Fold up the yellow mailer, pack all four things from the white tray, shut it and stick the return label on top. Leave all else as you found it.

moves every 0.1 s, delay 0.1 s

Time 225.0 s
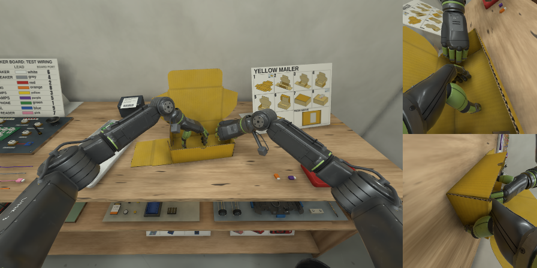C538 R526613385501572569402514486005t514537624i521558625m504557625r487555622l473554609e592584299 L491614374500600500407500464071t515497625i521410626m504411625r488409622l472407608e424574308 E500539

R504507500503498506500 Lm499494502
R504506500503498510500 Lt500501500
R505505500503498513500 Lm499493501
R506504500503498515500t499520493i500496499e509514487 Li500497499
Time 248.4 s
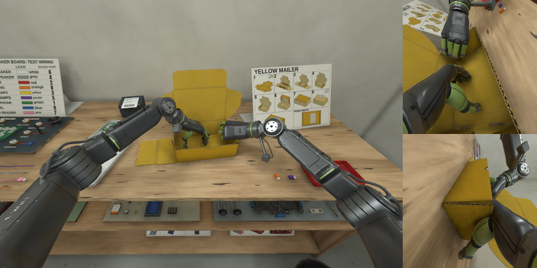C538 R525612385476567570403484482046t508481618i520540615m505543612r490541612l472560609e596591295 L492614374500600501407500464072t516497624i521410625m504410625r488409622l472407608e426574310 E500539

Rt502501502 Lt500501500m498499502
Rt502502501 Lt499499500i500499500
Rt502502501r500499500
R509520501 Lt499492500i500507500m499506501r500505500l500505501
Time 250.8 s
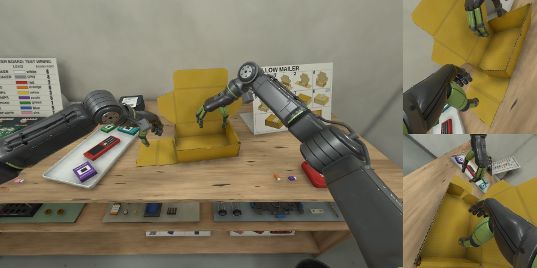C539 R509590374497600502400497507072t515503625i521590626m504590626r488591622l473592608e570562311 L452594358496599511458509410046t515484625i521422625m504422625r488422622l472419609e387565286 E500539

L480502492500482498500
L486503494498482497500
L491504495496483496500
L494505495494483495500
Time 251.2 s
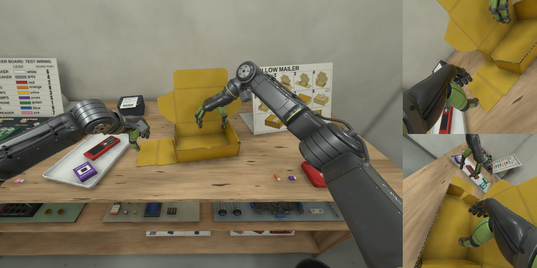C538 R509590374497600501400497508072t515503625i521590626m504590626r488591622l473592608e569560311 L443596355498600509488509401046t515484625i521422625m504422625r488422622l472419609e382566280 E500539

L496505495494483495500
L496504496494483495500
L496503496494483495500
L496503496494483495500
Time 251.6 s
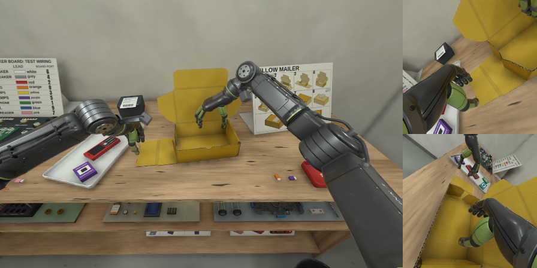C538 R509590374497600502400497508072t515503625i521590626m504590626r488591622l473592608e569560311 L441598353505600501512501401046t515484625i521422625m504422625r488422622l472419609e384567282 E500539

L496504496494483495500
L495504496494483494500
L495504495495483494500e502500502
L496504494495483495500e502498503
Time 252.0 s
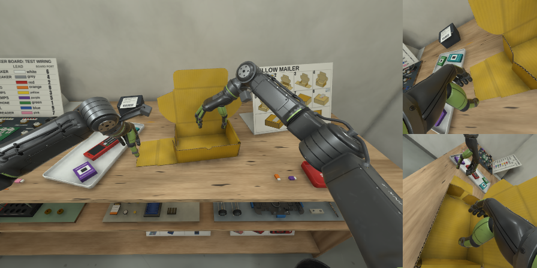C539 R509590374497600502400497508072t515503625i521590626m504590626r488591622l473592608e569560311 L440601351516599494540488409046t515484625i521422625m504422625r488422622l472419609e385568283 E500539

L495503495494483495500
L496503495494483495500
L496504495494483495500
L496505494494483494500
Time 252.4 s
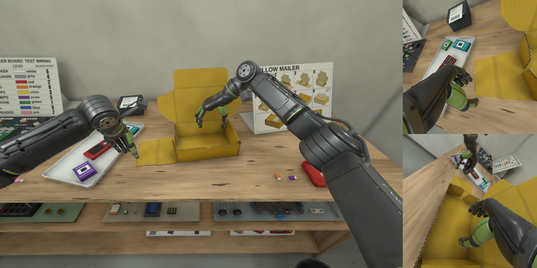C538 R509590374497600502400497508072t515503625i521590626m504590626r488591622l473592608e569560311 L438602349526596491561477424046t515484625i521422625m504422625r488422622l472419609e386568284 E500539

L495504494494483494500
L495503495495484495500
L497501497497490497500
L500500498
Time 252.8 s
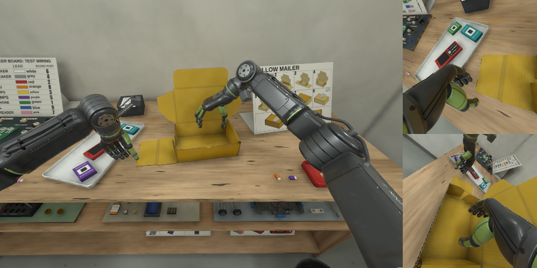C538 R509590374497600502400497508072t515503625i521590626m504590626r488591622l473592608e569560311 L436604347535593491573467440046t515484625i521422625m504422625r488422622l472419609e386569284 E500539

hold
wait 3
R501498498 L501498499
R502497497 L501497497
hold
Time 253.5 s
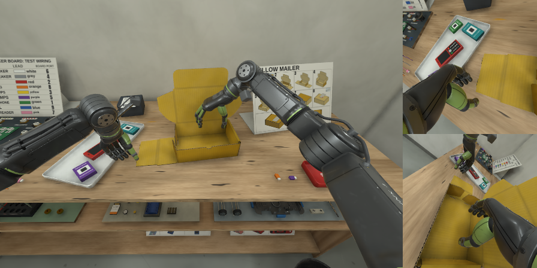C538 R509589374497600502400497508072t515503625i521590626m504590626r488591622l473592608e569560311 L436604347535593491573466441046t515484625i521422625m504422625r488422622l472419609e386569284 E500539

L501497498
R500499498 L501498499
hold
hold
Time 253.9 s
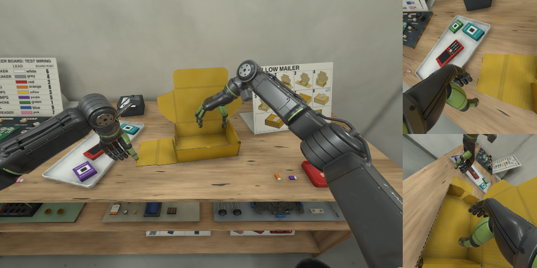C538 R509589373497600502400497508072t515503625i521590626m504590626r488591622l473592608e570560311 L436603346535593491573466441046t515484625i521422625m504422625r488422622l472419609e386569284 E500539

Lt500502500i500497501m500503499
Lt500510501i498489502m500516491r500508498l501504500
Lt500520501i496481501m501529475r501530480l504523494
Lt500524499i495478498m502530459r502537460l506537478
Lt500519497i496484496m502518463r502525453l505536456
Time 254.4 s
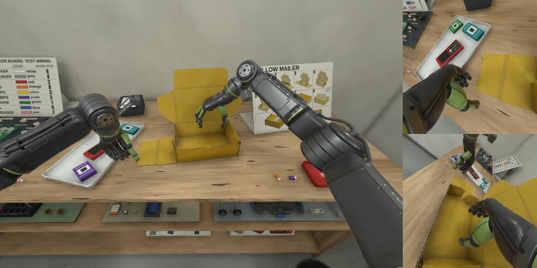C538 R509589373497600502400497508072t515503625i521590626m504590626r488591622l473592608e570560311 L436603346535593491573466441054t515493626i519411627m504439615r488434617l474427609e386569284 E500539

Lm501505476r501508466l502518458
Lm500501490r501501484
Lm500500495r500501494l501500493
Lr500500498l501500498
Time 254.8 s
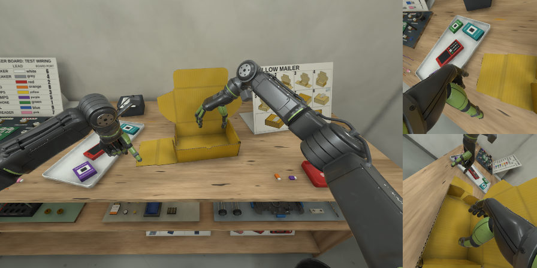C538 R509589373497600502400497508072t515503625i521590626m504590626r488591622l473592608e570560311 L436603346535593491573466441069t515512623i515398625m506456577r490459569l478461562e386569284 E500539

Lr500500498
hold
hold
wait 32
R501519501499499499500e495504500 L504513501501499503500t501484501i500511500e504501502
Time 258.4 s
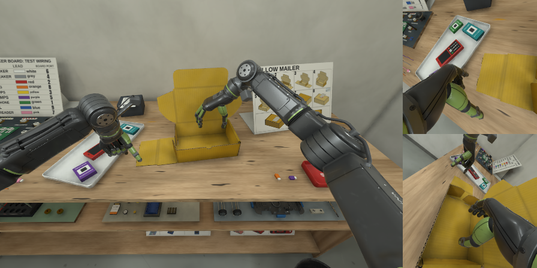C538 R509589373497600502400497508072t515503625i521590626m504590626r488591622l473592608e570560311 L436603346535593491573466441070t515512623i515398625m506457574r490460566l479461560e386569284 E500539

R501538503499498497500 L507526503502499505500t501483500e507506504
R501543504499498497500 L506527503t500485497i500510499
R502540502499498497500 L503522500500500502500t500490492i500510488
R502529500 L502514497t500489484i501511483
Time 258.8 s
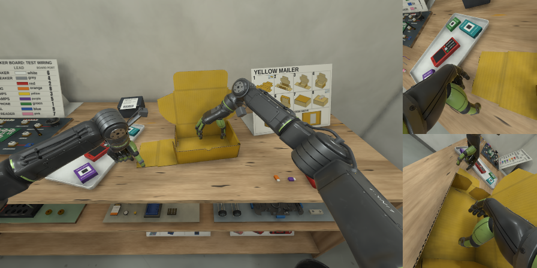C538 R509606375501600500400501505072t515503625i521590626m504590626r488591622l473592608e567566311 L437614348530595494576472441045t515495622i515412624m506457574r490460566l479461560e387573284 E500539

R501522500 L503511497t501489490i501510491
R500517500500500500500 Lt500488497i501510498m500500498r500499498l500499498
R500514499 L501498499500500499500t501482496i503517494m500500497r500500497l501500497
R501509498 Lt501481494i503519491m500500497r500500497l501500497
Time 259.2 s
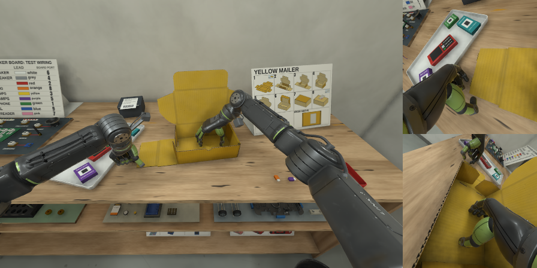C538 R509615375502600500400502504072t515503625i521590626m504589625r488591622l473592608e564571311 L438617348530595492576471441024t516481612i516426613m506456573r490460565l479461559e388574284 E500539

Lt501485492i502513490m500500497r500500497l501500497
Ri500501500m500502501 Lt499514499i498485501m500500502r500500502l500500502
Lm500500502r500500502
Rm500503501
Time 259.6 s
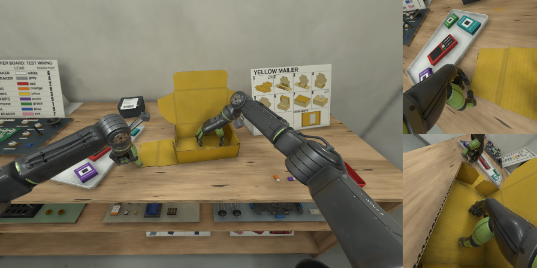C538 R509616376500600500400500504071t515503625i521590626m504589625r488591622l473592608e564572311 L438617348530595492575471441013t516473606i517432606m506457572r490460564l479461558e388575285 E500539

Lm500500502r500500502l500500501
Ri501502499 L500499500
R501508498m499504501
hold
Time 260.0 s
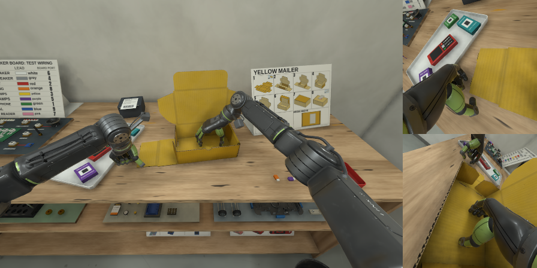C538 R509616376500600500400500504072t515503625i521590625m504589624r488591622l473592608e564572311 L438617348530595493575471441029t516484607i516422607m506457574r490460566l479461559e388575285 E500539

Ri500502500
Rm499505502
Rm499506502
R502509499
R502512499
R501515498m500507502
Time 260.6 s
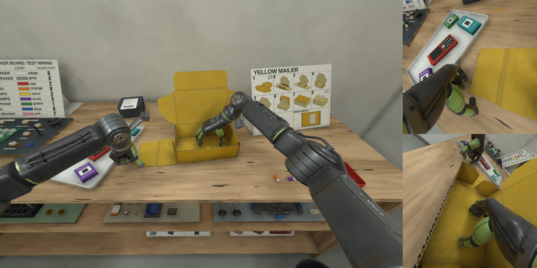C538 R509616376500600500400500504072t515503624i521592625m504589624r488591622l473592608e564572311 L438617348530595493575471441029t516484607i516422607m506457574r490460566l479461559e388575285 E500539

R502516498i500500501
R502517499m500508502
Rm500509502
Ri499500500m499509502
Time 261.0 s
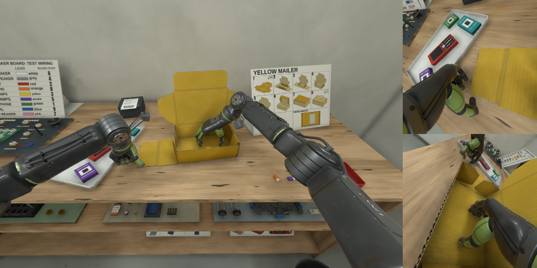C538 R509616377499600501400499504072t515503624i522591626m504589625r488591622l473592608e564572312 L438617348530595493575471441029t516484607i516422607m506457574r490460566l479461559e387575286 E500539

hold
Rm499510502
hold
R502518498499500498500i499500500m499511502
R502519498
R502520499498500498500m499512502
hold
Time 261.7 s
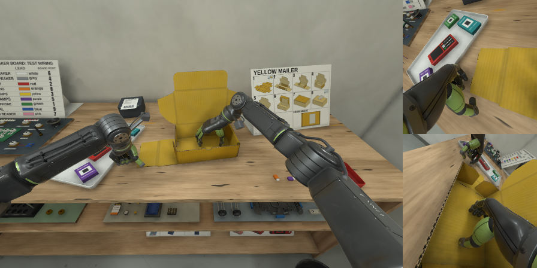C538 R509616377499600501400499504073t515502624i521591625m504588625r488591622l473592608e564572312 L438617348530595493575471441029t516484607i516422607m506457574r490460566l479461559e388575286 E500539

Ri500499500m499513502
Rm500514502
hold
Rt500502501m499515502
Rt500502500m499515501
Ri501500500m499516501
Rt500502500m499516501 L500501502
Rm499516501 L500503502
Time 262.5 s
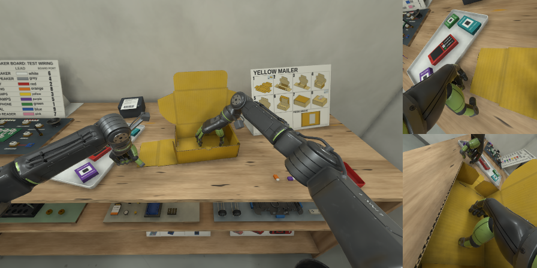C538 R509616377499600501400499504072t515503624i521591625m504589625r488591622l473592608e564572312 L438617348530595493575471441029t516484607i516422607m506457574r490460566l479461559e388575286 E500539

Rm499516501 L500504501
Rm498517501 L500504501
Ri500499500 L500504501
L500504502
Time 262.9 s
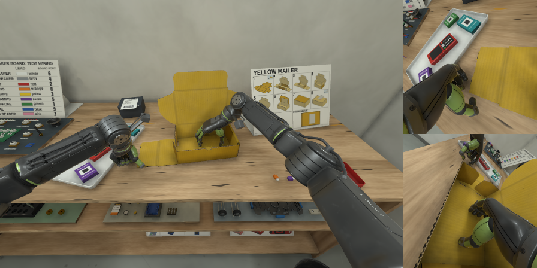C538 R509616377499600501400499504072t515503624i521591625m504589625r488591622l473592608e564572312 L438618348530595493575471441029t516484607i516422607m506457574r490460566l479461559e387575285 E500539

Rt500501501 L501503502
Rm498518501 L500501502
L500500501
hold
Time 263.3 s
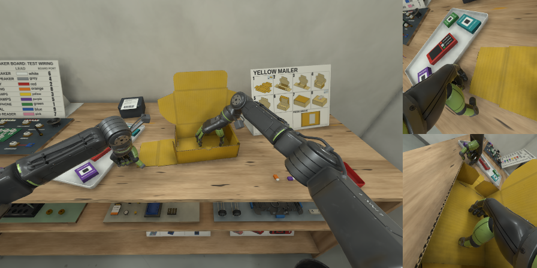C538 R509616377499600501400499504072t515503625i521591625m504590625r488591622l473592608e564572312 L438619349530595493575472441029t516484607i516423607m506457574r490460566l479461559e387575285 E500539

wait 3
Rt500501500
Li499499501
Rm499516501
hold
Rm499515501
hold
Rm499514501
Rm499513501
L502501502
Rm499512501 L503501502i500499500
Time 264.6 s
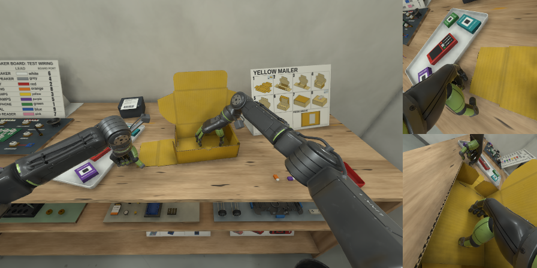C538 R509616377499600501400499504074t515503625i521590625m504593625r488591622l473592608e564572312 L438619348530595493575472441029t516484607i516422608m506457574r490460566l479461559e388575286 E500539

L504501502
Rt499501500 L505501502
Rm499511501 L505501502i500501500
L504501503
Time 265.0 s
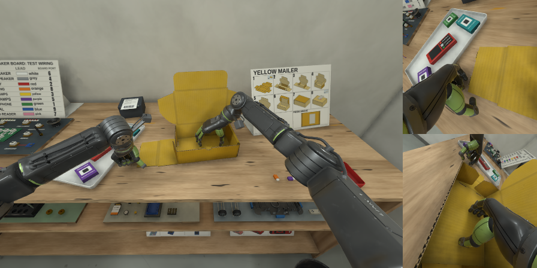C538 R509616377499600501400499504074t515503624i521590625m504593625r488591622l473592608e564572312 L439618349530595493576472441030t516484607i516421608m506457574r490460566l479461559e388576286 E500539

Rm500510501 L503501503
L503501502
L500501502i500500499
Rm500510502
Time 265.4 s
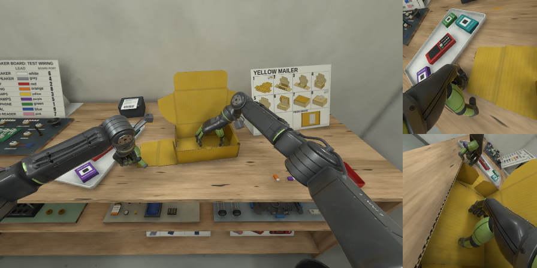C538 R509616377499600501400499504074t515502624i521590625m504592625r488591622l473592608e564572312 L440619349530595493576472441030t516484607i516422608m506457574r490460566l479461559e389576287 E500539

Rm499509502
hold
Rt499502500 Li500500501
hold
Rm500508502
Rt499503500 L503501502
L505501502
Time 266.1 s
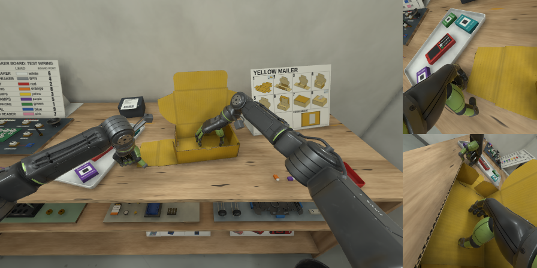C538 R509616377498600501400498504074t515502624i521590625m504592625r488591622l473592608e564573312 L440619349530595493575471441029t516484607i516422608m506457574r490460566l479461559e389576287 E500539

L506499502i500501500
Rt499504501 L506498503
Rm500507502 L505495503500500499500
L505491503i500504500
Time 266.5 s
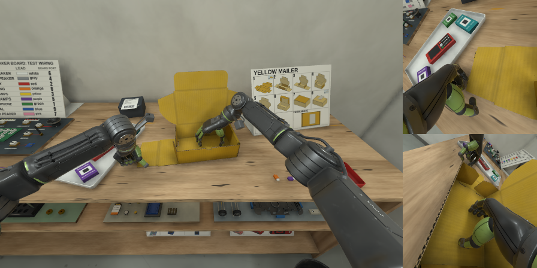C538 R509616377498600502400498504075t515501624i521590625m504592625r488591622l473592608e565573312 L441618349530595493576471442031t516484607i515419608m506457574r490460566l479461559e390576288 E500539

L507486503i501505500
Rt498505501 L510482503i501506499
R503520498 L514480504
Rt498506501 L518479504i501507498
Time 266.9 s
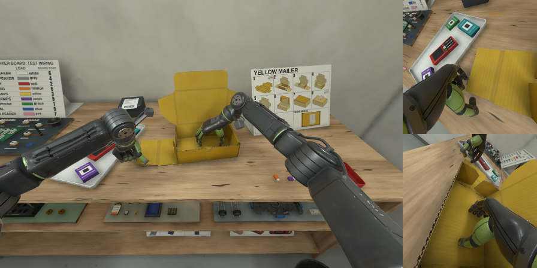C538 R509616377499600502400498504075t515501625i521590625m504591625r488591622l473592608e565573312 L443611349531595494577471443031t516484607i515419608m506457574r490460566l479461559e392573290 E500539

Rt499503500m500505501 L522482504i501507499
Rt500506500i500497500m500500501 L523487505i501507499e512489513
Rt500510500i500495500m500497500 L517494504i501507500
Rt501514500i500493500m500496500
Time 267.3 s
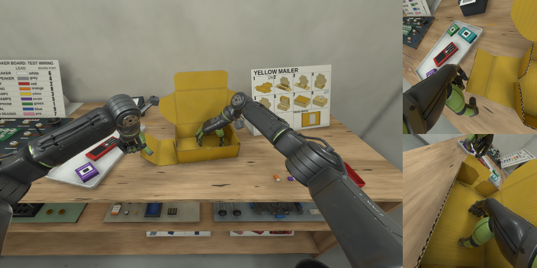C538 R509616377499600501400499504075t515501624i521590625m504591625r488591622l473592608e565573312 L448603351530595494577472442029t516484607i516422606m506457574r490460566l479461559e395570294 E500539

Rt500512501i500495501
Rt500509501i500497501m500498501 Li500502502
Rt500507501i500498501 L503504499
Rt500505500i500499500m501499500 L496506498498502502500i500501503e495495497
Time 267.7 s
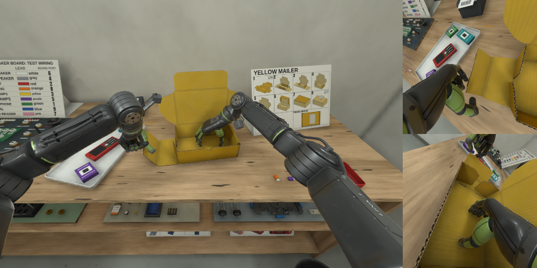C538 R509616377499600501400499504074t515501624i521590625m503591625r488591622l473592608e564572312 L449602351531595494576472442028t516484607i517425606m506457574r490460566l479461559e396569295 E500539

L487508497497502504500i499500503e492490495
Rt500506500 L485511497497501505500e492495494
L486513498498500505500i500498500e493500494
Rt500505501m500499501 L488516498499500505500i500498499
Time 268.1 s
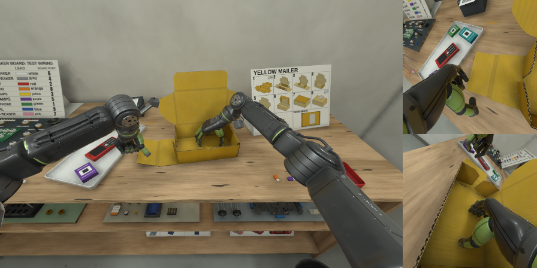C538 R509616377499600501400499504075t515501624i521590625m504591624r488591622l473592608e564572312 L444606349525596491577475442028t516484607i516425609m506457574r490460566l479461559e392567292 E500539

Rt500504501i500499501 L491518498499500504500i500498499
L495519499499500504500
L498518500499500504500
Rt500503500 L500516501499499504500
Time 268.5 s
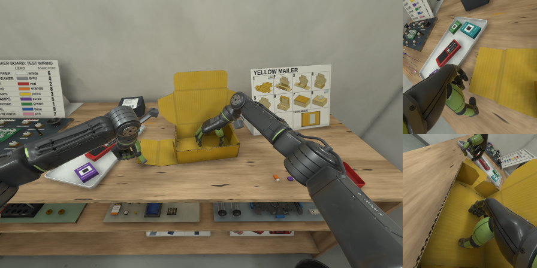C538 R509616377499600501400499504075t515501624i521590625m504591625r488591622l473592608e564572312 L440613348519598490578478442029t516484607i516423608m506457574r490460566l479461559e392569291 E500539

Rt500504501 L502515502500499504500
Rt500505501 L505510502501500504500
Rt500504501 L508504502502500504500
Rt500506500 L512501503
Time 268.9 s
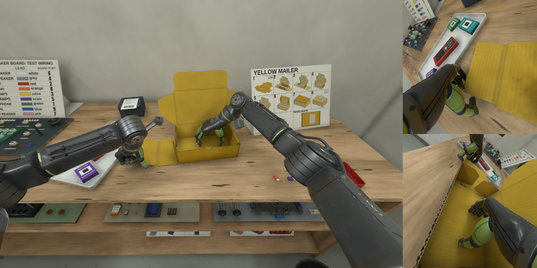C538 R509616377499600501400499504074t515501624i521589626m503590625r488591622l473592608e564572312 L440619348513599490580484443029t516484607i516423608m506456574r490460566l479461559e394571293 E500539

Rt500510500i500497500m501498500 L516499504
Rt501512500 L511496503
Rt501510501i500497500 L505491502i500500499
Rt500508501i500498501m500498501 L507485502e504486506
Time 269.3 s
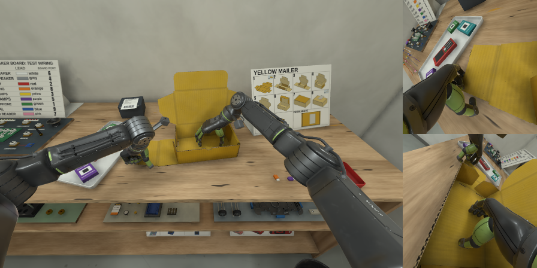C538 R509616377499600501400499504075t515501624i521590625m504591625r488591622l473592608e564572312 L444618349512599491581485443030t516484607i516421608m506456574r490460566l479461559e397571295 E500539

Rt500506501m500499501 L510482502e504480507
Ri500499501 L514482503e508480509
Rt500505501 L518484503500501500500i500503499e509480509
Ri500499500 L520486502500508500500e508484507
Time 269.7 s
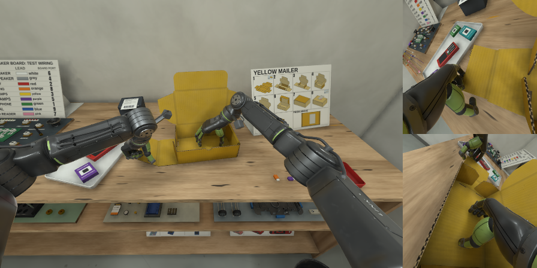C538 R509616377498600501400498504074t515501624i521590626m503591625r488591622l473592608e564572312 L447611350512599491581485443031t516484607i515420608m506457574r490460566l479461559e399565298 E500539

Rt500507501 L521489501499515500500i501505498
Rt501510500i500497500m501498500 L518498500499519500500i501506498
Rt501512500 L513508500500520499500i501507498
Rt501511500 L508515500499520499500i501507498m500499503
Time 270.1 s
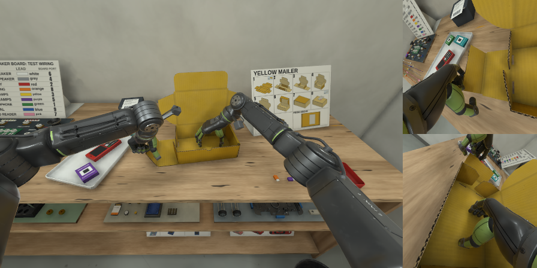C538 R509617377499600501400499504074t515501624i521589625m503591625r488591622l473592608e564573312 L454607350509599490570486430031t516484607i515419608m506457572r490460566l479461559e401560300 E500539

Rt501509501 L505521499498520499500m500499504
R503521499t501507501i500498501m500499501 L500521499499519500500
Rt501506501 L496516499500519500500i499498501m500499503
Rt500505500i500499500 L494514498500518499500i499497502
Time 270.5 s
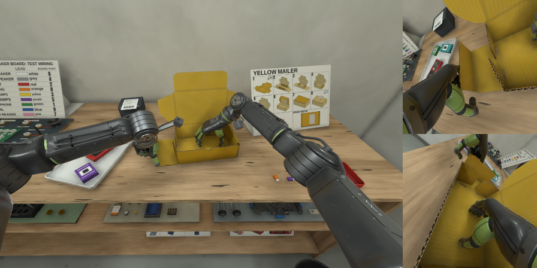C538 R508617377499600501400499504074t515501624i521590625m504590625r488591622l473592608e564573312 L455613349506599487547486413028t516484607i517426606m506457574r490460566l479461559e397563297 E500539

L494515498499518499500i499496502m500500499
L498511500500516500500
Rt500504501 L503505501500513500500i500498500
Ri500500501 L505502502
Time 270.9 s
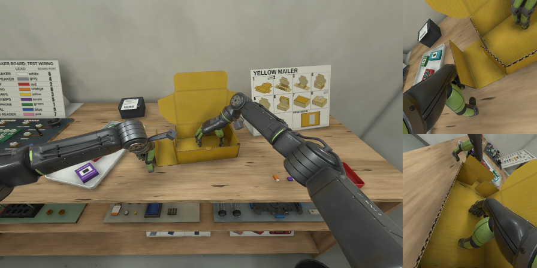C538 R509617377499600501400499504074t515500624i521590625m504590625r488591622l473592608e564573312 L452618349503599486522486404030t516484607i516422608m506456575r490460566l479461559e392565292 E500539

L505500502500502500500
Ri500501500 L505493502
L506485503i500501500
Rt500505500 L509480503
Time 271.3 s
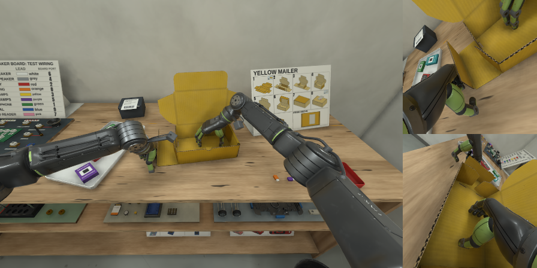C538 R509617377498600501400498504074t515500624i521589626m504590625r488591622l473592608e564573312 L454617349503599486516486402030t516484607i516421608m506456574r490460566l479461559e391565292 E500539

L512478502
L518477503i500501499
Rt500505501 L522477505
L526481506
